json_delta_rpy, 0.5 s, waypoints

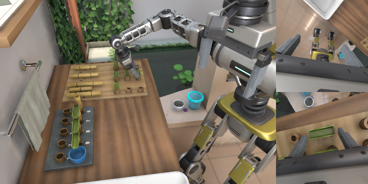R 209 -551 52, -42 21 -88, 44 90 0, 82. L 389 109 480, 0 0 -100, 0 -100 0, 110. Base. Camera 737 333 748, -40 -66 -64, -85 53 -2

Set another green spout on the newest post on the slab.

{"right": {"position": {"x": -1.5, "y": 0.6, "z": -3.1}, "rotation": {"roll": -0.4, "pitch": 0.3, "yaw": 0.0}, "grip": 0.49}, "left": {"position": {"x": 0.1, "y": 0.0, "z": 0.0}}}
